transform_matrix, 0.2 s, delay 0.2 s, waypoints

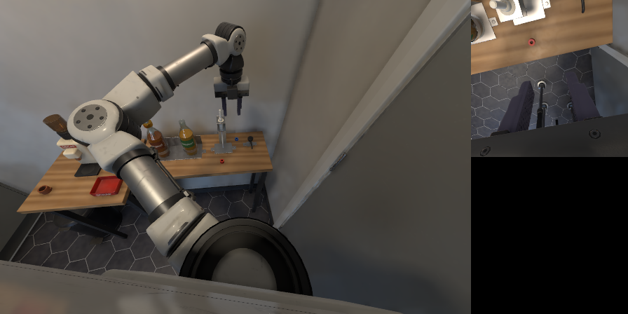R 734 79 317, 0 0 -100, 21 -98 0, 40. Base. Camera 244 9 677, 61 7 -79, 12 -99 0
matrix: 0.978 0.209 -0.003 0.734 0.209 -0.978 -0.002 0.079 -0.004 0.001 -1.000 0.317; gripper: 0.040
base: 0.000 0.000 0.000

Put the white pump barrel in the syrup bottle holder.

matrix: 0.968 0.250 0.005 0.819 0.250 -0.968 0.005 0.145 0.006 -0.003 -1.000 0.248
base: 0.001 0.000 0.000
